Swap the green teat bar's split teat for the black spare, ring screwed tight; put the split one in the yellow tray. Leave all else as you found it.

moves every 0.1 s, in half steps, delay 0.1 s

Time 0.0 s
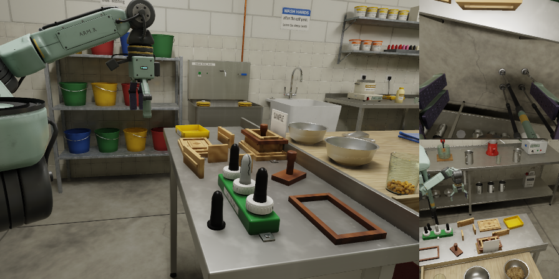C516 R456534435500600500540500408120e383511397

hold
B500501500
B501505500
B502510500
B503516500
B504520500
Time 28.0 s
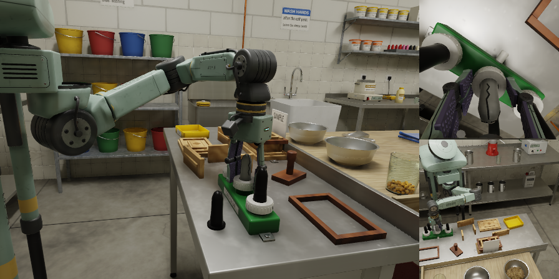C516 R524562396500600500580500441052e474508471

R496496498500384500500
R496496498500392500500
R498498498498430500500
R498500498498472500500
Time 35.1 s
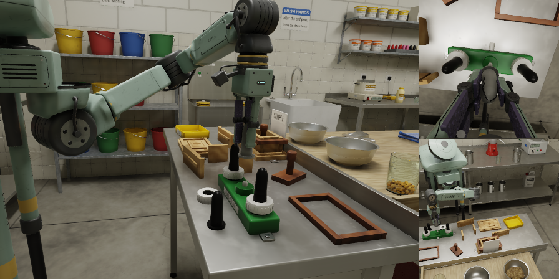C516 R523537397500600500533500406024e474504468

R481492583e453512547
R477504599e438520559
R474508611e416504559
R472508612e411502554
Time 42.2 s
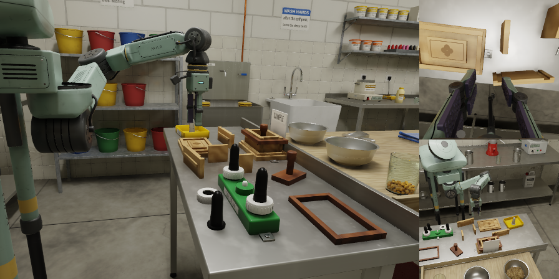C516 R492544470500600501533501406041e407504491

R513496382e556486496
R513498382e570500500
R516500384e578496496
R516500384e588500493
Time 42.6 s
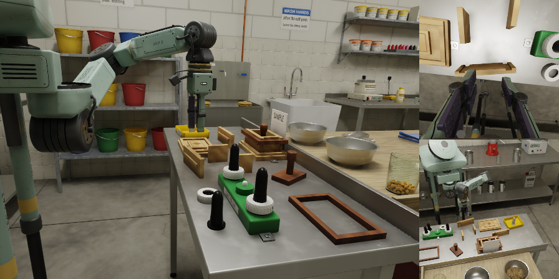C516 R494543446500600501533501406041e418500490

R517502381e605510489
R520506383e611510482
R520506387e610508472
R520506385e610504460
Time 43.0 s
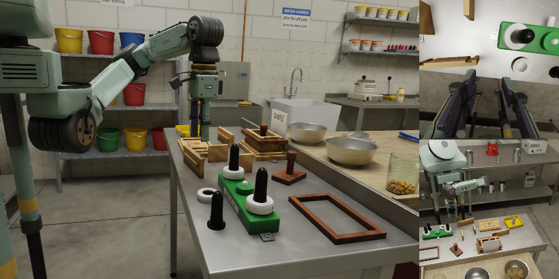C516 R498544422500600501533501406041e439501487

R522510385e613510451
R522512387e608508442
R522510389e596500435
R520510391e595510429
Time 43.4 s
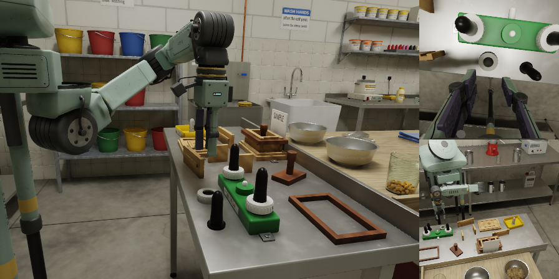C516 R502545398500600501533501406041e462501477

R519514399e585512428
R517518420
R511526449
R505532475
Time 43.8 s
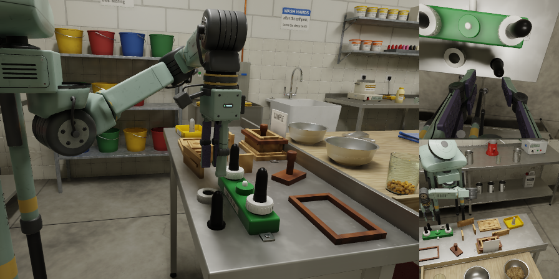C516 R506548378499600501533501406041e479502462

R503524494
hold
hold
hold
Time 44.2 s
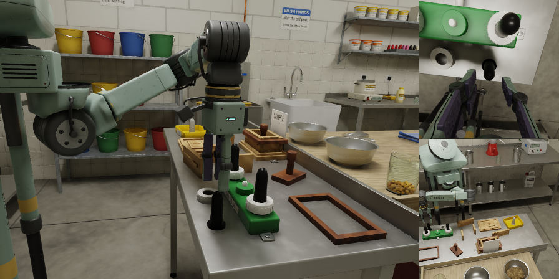C516 R507553374500600500533500406041e482504460

R500522502
R500548502
R500564500
R500562500e507522505
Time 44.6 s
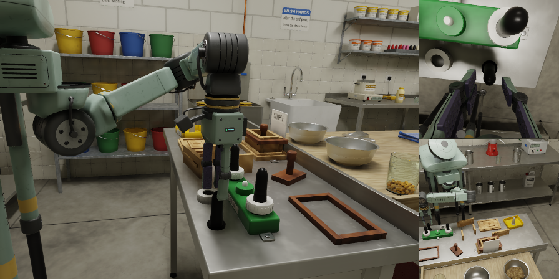C516 R507559374500600500533500406041e482506461

R500548500
R500530500500500500479
R500516500
R500508500
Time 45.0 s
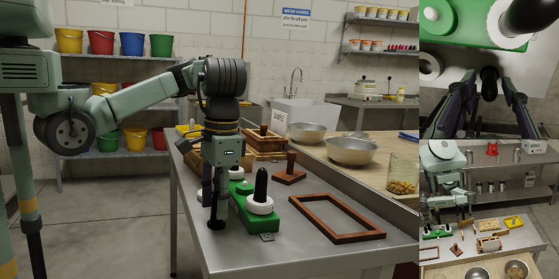C516 R507568374500600500533500405040e483510461

hold
hold
hold
hold
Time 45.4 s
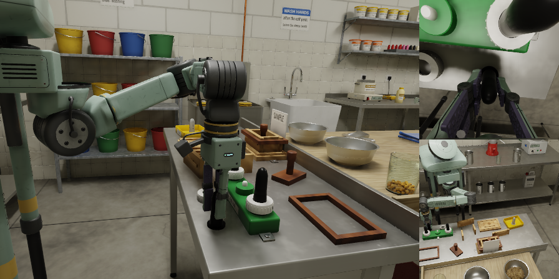C516 R507569374500600500533500405023e484510462

hold
hold
R500472500
R500442500
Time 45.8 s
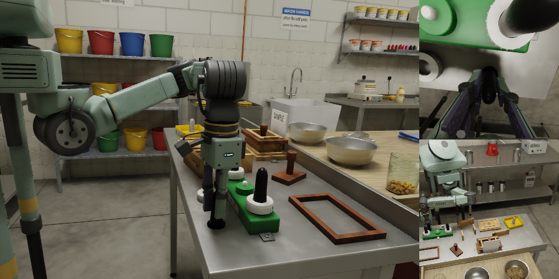C516 R507568374500600500533500405022e484510462

R500412500e485462496
R500398500e485454490
R502394502e485456488
R505404506e487464489
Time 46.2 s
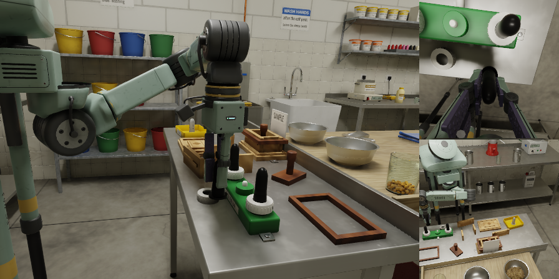C516 R507550375500600500533500406022e481504460

R514422521e486476498
R526440537e485488510
R543462560e484504522
R554480575500500500500e483512530
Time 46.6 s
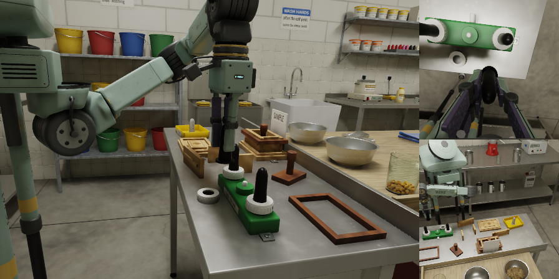C516 R511534380500600500533500405022e478498460

R557494576
R549506565
R533536547
R517564524
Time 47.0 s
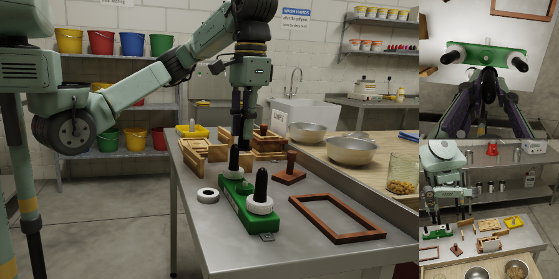C516 R522534395500600499533499406022e475502466

R507578507e500532518
R502570502
R500552500
R500534500
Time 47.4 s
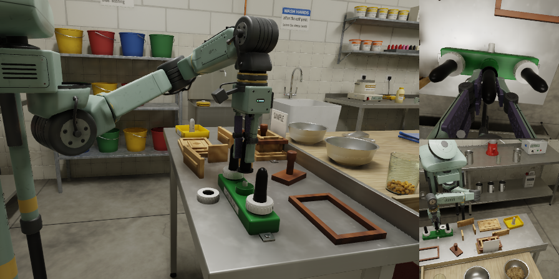C516 R523549396500600500533500405022e475509470

R500516498
hold
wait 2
R500500500
R500504500
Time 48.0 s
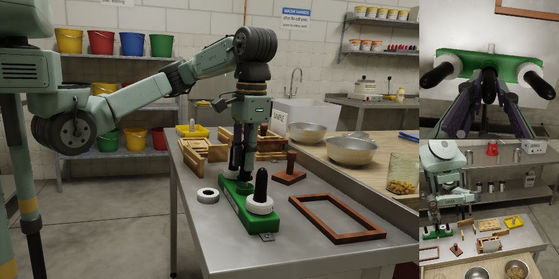C516 R523552396500600500533500405022e476511471

R502508500
R502510500
R500510500
R498512500
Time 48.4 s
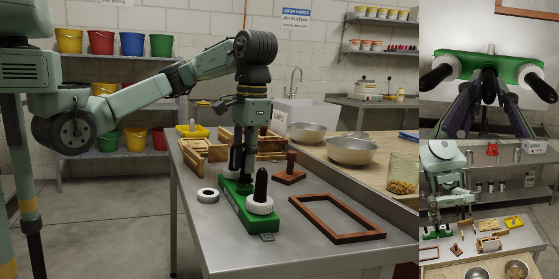C516 R523554396500600500533500405022e476512471

R500512500
R500512500
R500512500
hold
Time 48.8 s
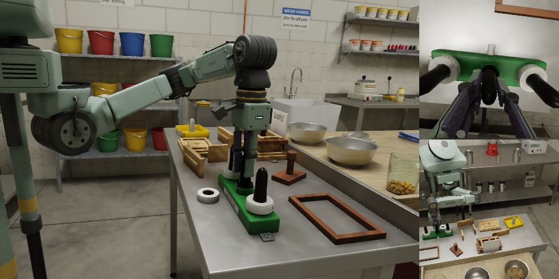C516 R523556396500600500533500405023e476513471

hold
R500502500500500500521
hold
R500500500
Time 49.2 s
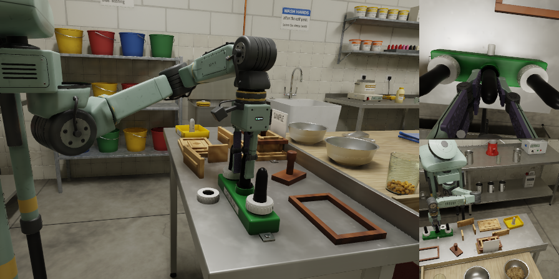C516 R523556396500600500533500405028e476513471

hold
hold
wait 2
R500498500
R500494500
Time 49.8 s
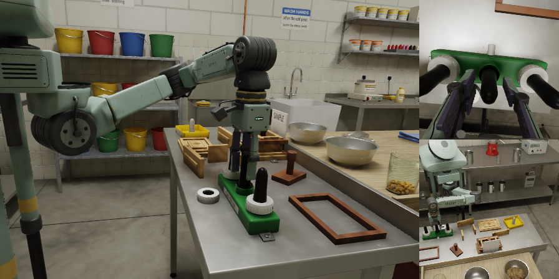C516 R523556396500600500533500405044e476513471

R500474500
R500452500
R498434500e495466489
R494430503500500500522e491462489
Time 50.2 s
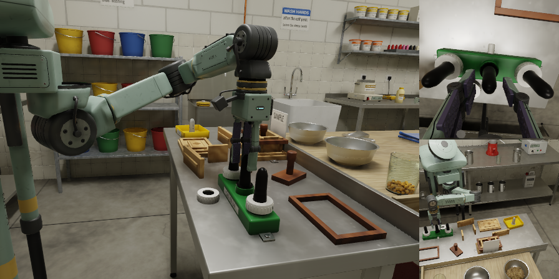C516 R523549396500600500533500405044e476511470

R481444506e484470500
R461466512
R436486519
R422498525
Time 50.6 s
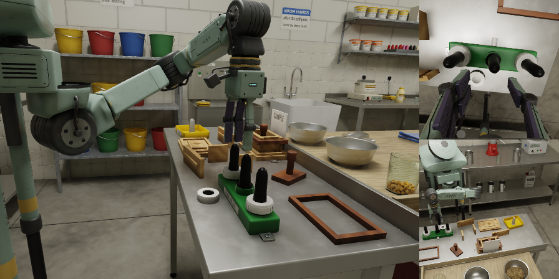C516 R517539398500600500533500405065e473505471

R426512524
R442528518
R467554510
R488576503e494534519
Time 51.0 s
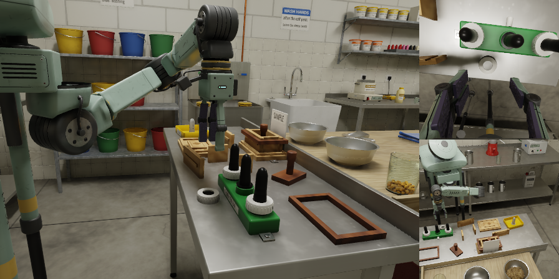C516 R504543402501600500533499405066e464508479

R498592500e500536514
R500590500
R498570500
R498546500
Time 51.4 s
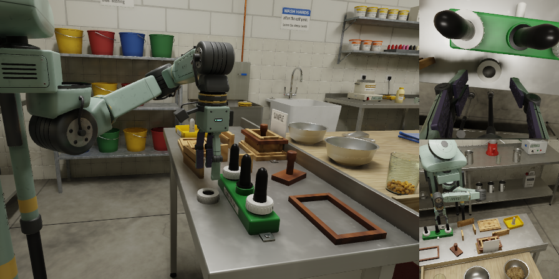C516 R503561402500600500533500405066e464515482

R500522500
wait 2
R500500500
R500502500
R500516500
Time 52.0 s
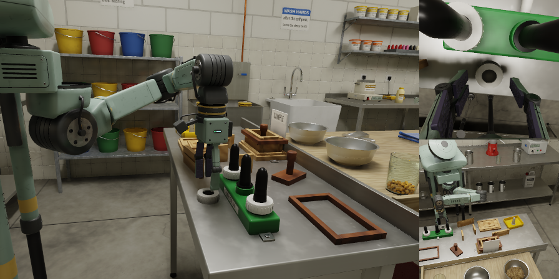C516 R503565402500600500533500405066e464518483

R498530500
R498536500
R500532500
R500524500
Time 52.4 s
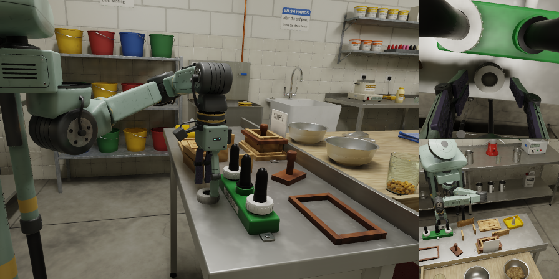C516 R503570402500600500533500405066e464521483

R500516500500500500460
R500510500500500500460
R500506500500500500460
R500502500500500500460
